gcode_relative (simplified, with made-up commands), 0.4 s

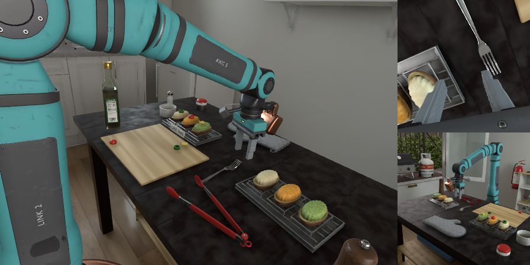R 613 101 103, 0 -1 -100, 8 100 -1, 52. Camera 140 -382 474, 47 77 -44, 87 -49 8

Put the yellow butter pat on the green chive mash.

G91 G1 X-29.2 Y84.9 Z-0.4 A0.2 B0.3 C-9.6 S45.8
